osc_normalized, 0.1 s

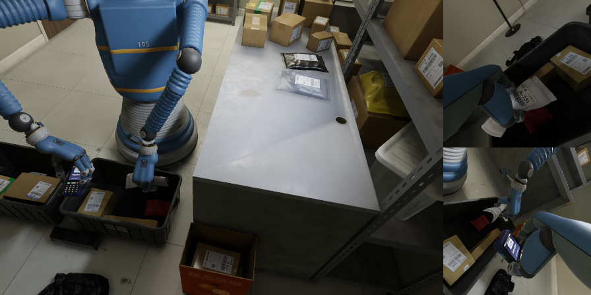R 628 -400 480, 40 -7 -91, 19 98 1, 66, tips 27 27 198, 37 119 200, 7 119 200, -22 113 194. L 588 -102 275, -8 12 -99, -90 42 12, 14, tips 27 -41 198, 37 -82 200, 7 -80 199, -22 -81 194. Camera 1471 -15 1497, -64 23 -73, 27 96 7

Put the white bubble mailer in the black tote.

[0.000, 0.000, 0.000, 0.000, 0.000, 0.000, 0.34, 0.000, 0.000, 0.000, 0.000, 0.000, 0.000, 0.000, 0.000, 0.000, 0.000, 0.000, 0.000, -0.001, 0.000, -0.148, 0.000, 0.000, 0.000, 0.86, 0.000, 0.000, 0.000, 0.000, 0.000, 0.000, 0.000, 0.000, 0.000, 0.000, 0.000, 0.000]
